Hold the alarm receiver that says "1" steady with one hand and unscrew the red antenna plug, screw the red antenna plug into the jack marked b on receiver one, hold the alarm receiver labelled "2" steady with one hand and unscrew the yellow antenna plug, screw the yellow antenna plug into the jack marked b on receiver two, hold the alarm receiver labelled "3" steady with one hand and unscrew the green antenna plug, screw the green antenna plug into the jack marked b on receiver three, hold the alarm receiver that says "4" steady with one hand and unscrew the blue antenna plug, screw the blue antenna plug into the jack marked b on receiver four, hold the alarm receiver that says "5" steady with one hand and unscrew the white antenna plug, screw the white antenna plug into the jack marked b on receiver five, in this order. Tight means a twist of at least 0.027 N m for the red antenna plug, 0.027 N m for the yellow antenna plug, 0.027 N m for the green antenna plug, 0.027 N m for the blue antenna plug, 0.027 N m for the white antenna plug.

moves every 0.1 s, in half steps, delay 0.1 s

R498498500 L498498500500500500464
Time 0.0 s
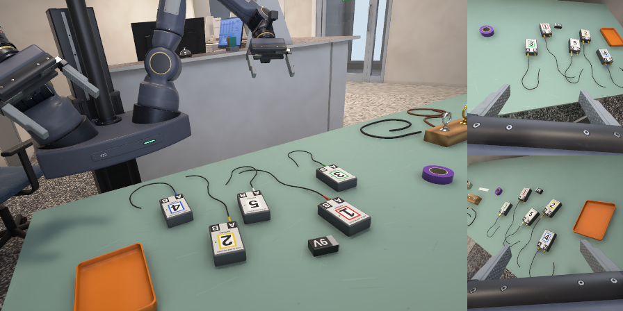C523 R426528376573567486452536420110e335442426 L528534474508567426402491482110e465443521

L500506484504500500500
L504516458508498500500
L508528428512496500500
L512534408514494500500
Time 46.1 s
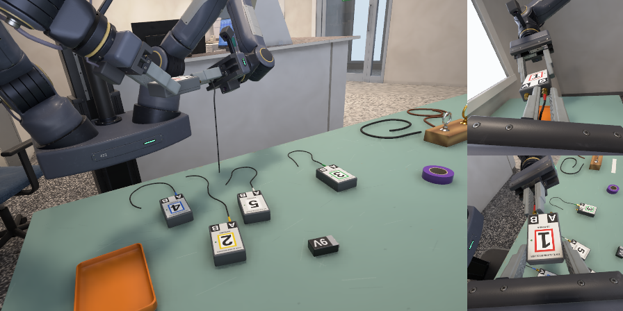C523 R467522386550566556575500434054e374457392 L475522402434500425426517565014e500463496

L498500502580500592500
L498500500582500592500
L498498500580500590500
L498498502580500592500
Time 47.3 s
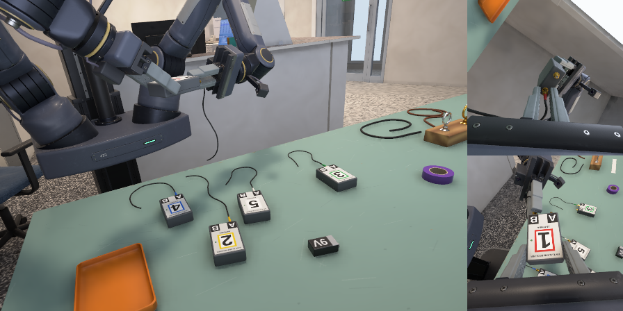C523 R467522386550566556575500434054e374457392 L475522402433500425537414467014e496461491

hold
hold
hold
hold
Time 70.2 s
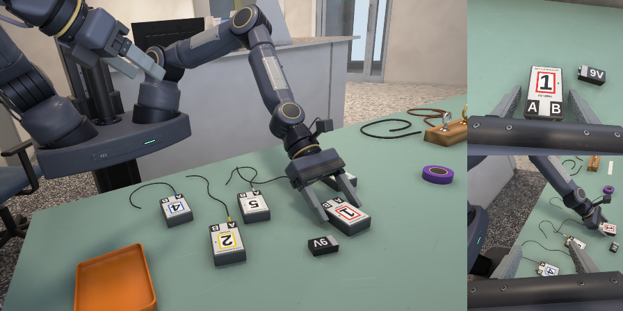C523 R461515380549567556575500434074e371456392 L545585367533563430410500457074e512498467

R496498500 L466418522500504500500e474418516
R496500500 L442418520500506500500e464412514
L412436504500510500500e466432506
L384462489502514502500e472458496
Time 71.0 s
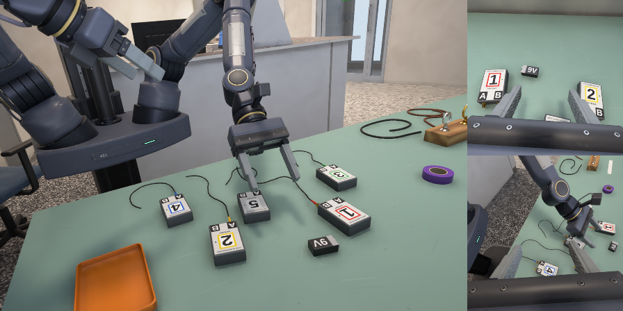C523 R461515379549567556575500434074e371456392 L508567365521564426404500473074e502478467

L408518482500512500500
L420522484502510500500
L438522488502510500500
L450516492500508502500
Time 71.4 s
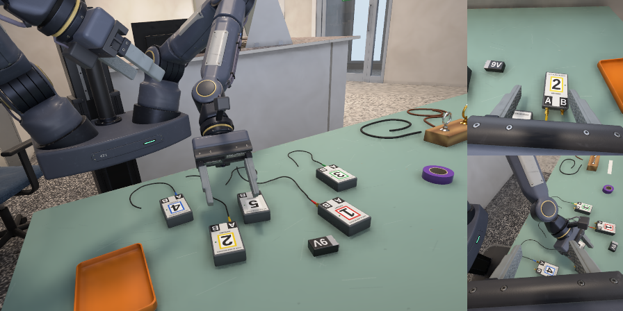C523 R461515379549567556575500434074e371456392 L491572361515565425402501481074e501482461

L470510496
L490502500
hold
hold
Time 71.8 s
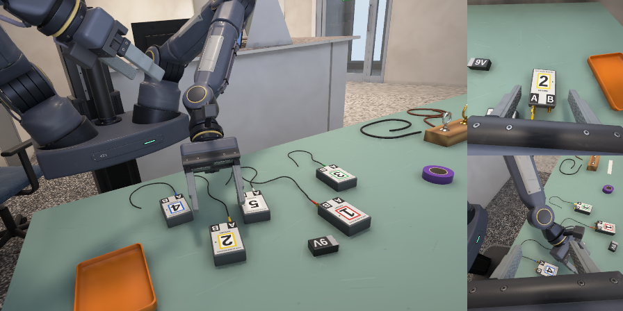C523 R461515379549567556575500434074e371456392 L487573361513565425402500483074e501484460

hold
hold
L502498502
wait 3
L502518492
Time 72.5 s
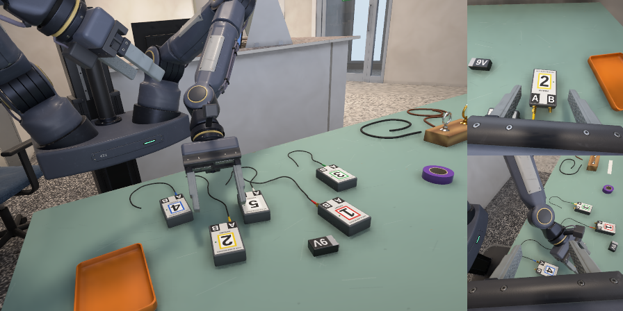C523 R461515379549567556575500434074e371456392 L488573361513565425402500483074e501484460

L504536482
L506544476
L504538478
L502532484
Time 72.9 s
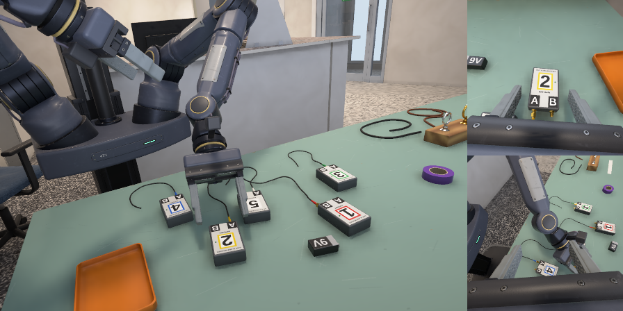C523 R461515379549567556575500434074e371456392 L489580357513565425402500483074e502492456

L502528488
L502520490
L500514494
L500506498
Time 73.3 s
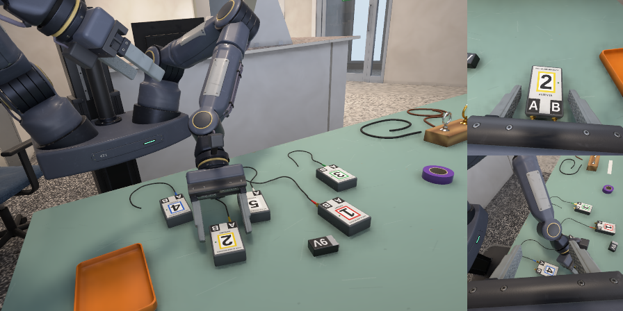C523 R461515379549567556575500434074e371456392 L489586354513565425402500483074e503497453

hold
hold
L498498502500500500460
L498498502500500500460
L500498502500500498460
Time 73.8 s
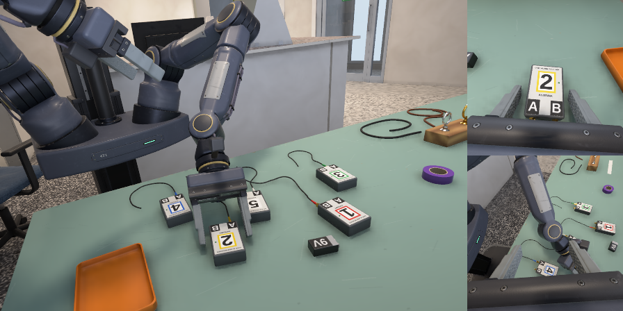C523 R461515379549567556575500434074e371456392 L489587353513565425402500483072e503497453

L500498502500500498460
L498498500500500500460
L498498500500500500490
L500498502500500500490
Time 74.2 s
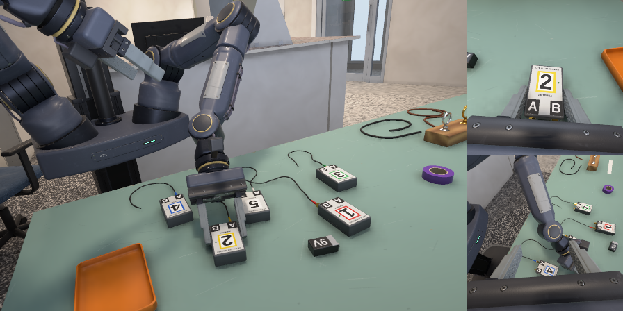C523 R461515379549567556575500434074e371456392 L489587353513565425402500483054e502497453

L500498502500500500490
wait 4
L496478506500502500500
L496454508500504500500
L494426510500508500500
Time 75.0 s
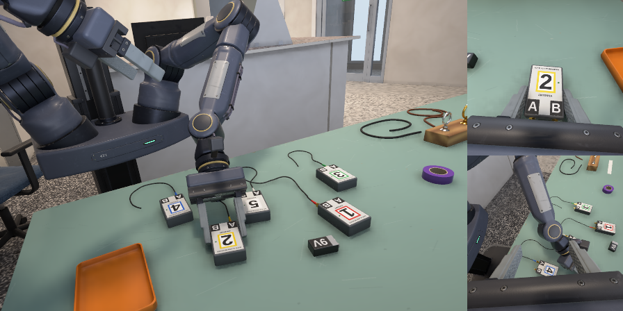C523 R461515379549567556575500434074e371456392 L489584354513565425401500483054e502493454

L492408514500510500500
L488392524500516500500
L482386534500524500500
L474388546500534500500
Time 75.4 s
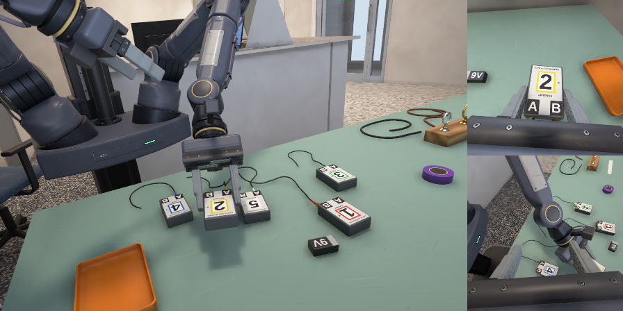C523 R461515379549567556575500434074e371456392 L487564358505565424400500493054e494472462

L468392558500542500500
L464400568500548500500e458426572
L462408574500552500500e474446574
L464420576502552500500
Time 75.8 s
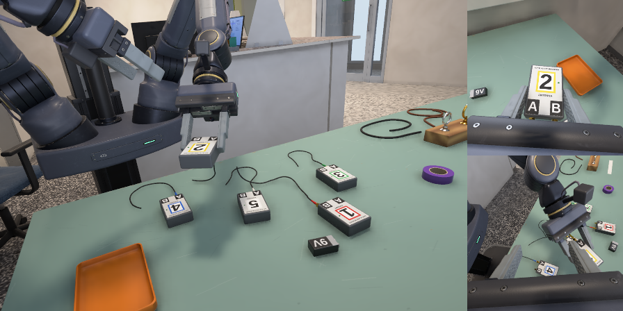C523 R461515379549567556575500434074e371456392 L480542370482564426403501524054e485455478

L466430570502548500500
L468438564500544500500
L474446556500538500500
L480456546500530500500
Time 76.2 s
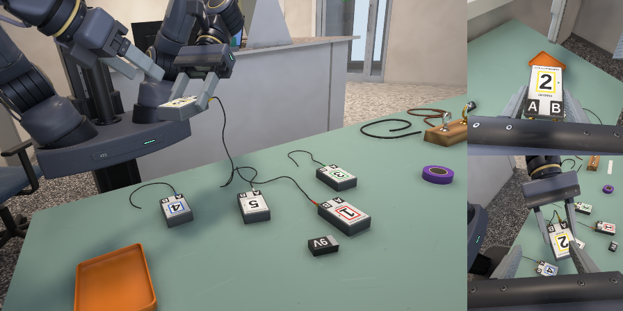C523 R461515379549567556575500434074e371456392 L473528384459565436416501554054e482450489

L482464536502526500500
L488480522
L496492508500506500500
hold
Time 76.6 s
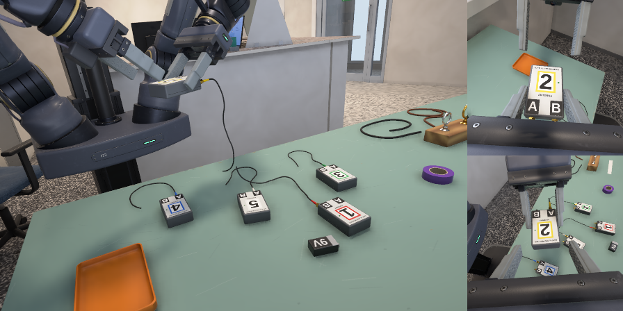C523 R461515379549567556575500434074e371456392 L471522390450565443425500566054e481449492

hold
hold
hold
R510512514 L498498502
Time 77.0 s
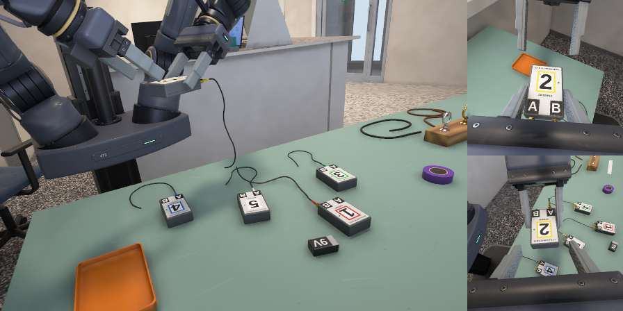C523 R461515379549567556575500434074e371456392 L471522390450565443425500566054e481449491

R520526528
R524530532502500498500
R520524526
R514518518
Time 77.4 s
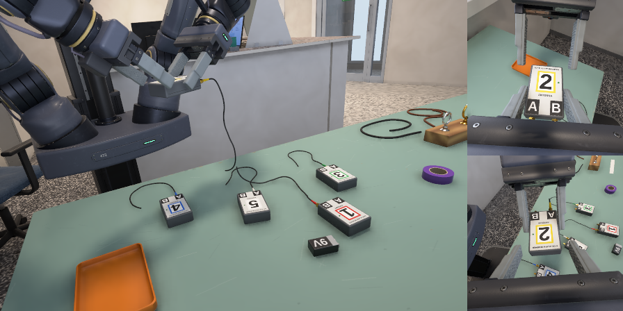C523 R465520384550566556575500434074e373457392 L471522390450565443425500566054e481449492

R508512514
R504506508
hold
hold
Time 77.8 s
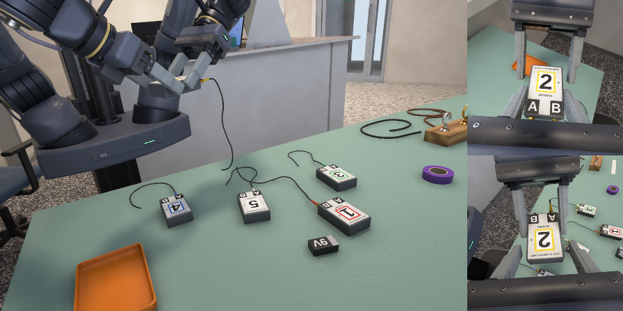C523 R467522386550566556575500434074e374457391 L471522390450565443425500566054e481449492

R498498500500500500460
R498498502500500500460
R498498502500502500460
hold
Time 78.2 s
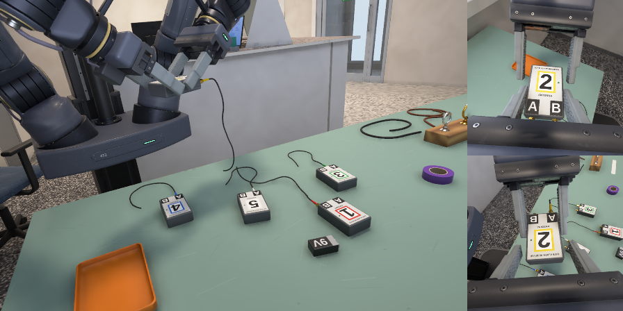C523 R467522386550566556575500434068e374457392 L471522390450565443425500566054e481449492

R498498500500500500460
R498500500500500500490
R498500502500500500490
R498498502500500500490
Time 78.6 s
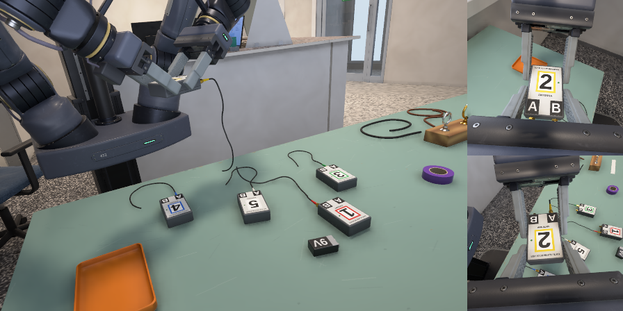C523 R467522386550566556575500433055e374457392 L471522390450565443425500566054e481449491

hold
hold
hold
hold
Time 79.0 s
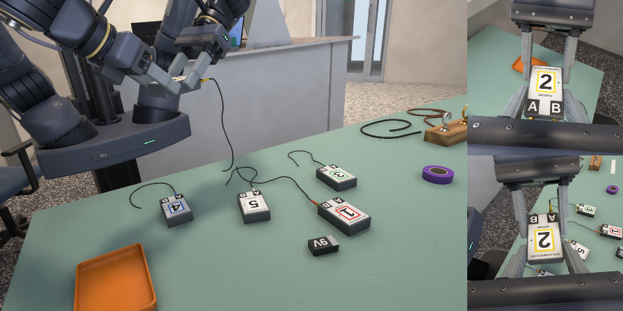C523 R467522386550566556575500433054e374457392 L471522390450565443425500566054e481449492

hold
L498498502500500500512
hold
hold
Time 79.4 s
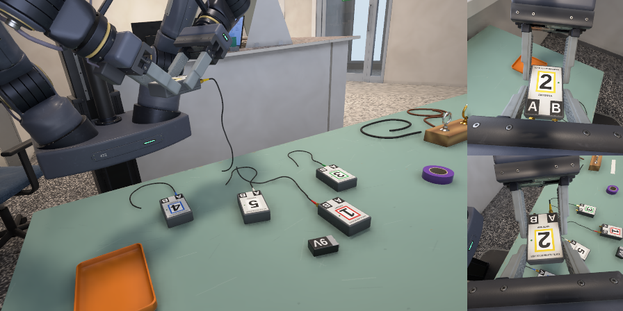C523 R467522386550566556575500433054e374457392 L471522390450565443425500566054e481449492

hold
hold
hold
L502500504498500502500
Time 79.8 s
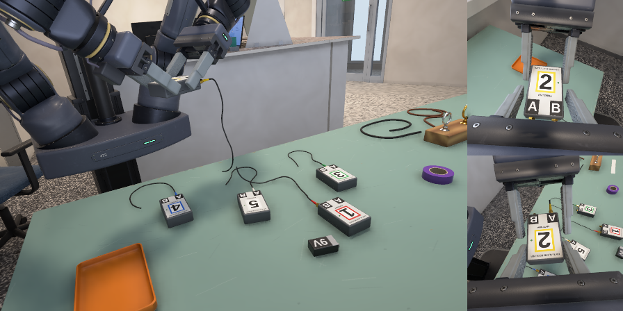C523 R467522386550566556575500433054e374457392 L471522390450565443425500566066e481449492

L510498512492500506500
L518498524486500514500
L524500532478500520500
L526500536472500524500
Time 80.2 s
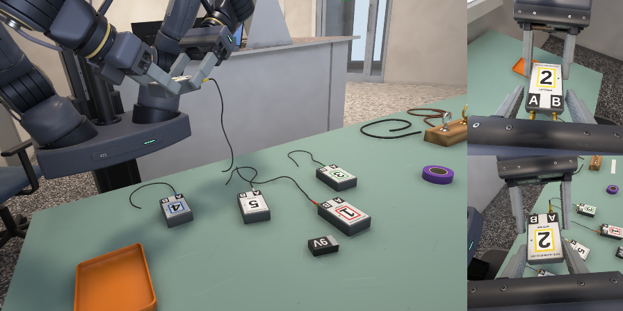C523 R467522386550566556575500433054e374457392 L474522393446557439425500566066e484450495

L528498534468500528500
L524498528466500530500
L516500520464500530500
L512498510466500528460
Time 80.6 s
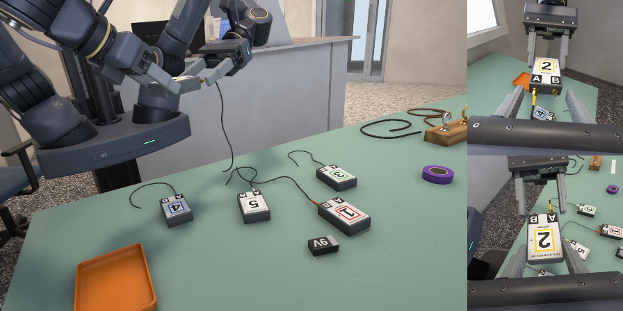C523 R467522386550566556575500433054e374457392 L479522400437529428425500566066e493457498

L512498500472500524460
L512498492478500520460
L510498488484502514500
L508498490490500508500
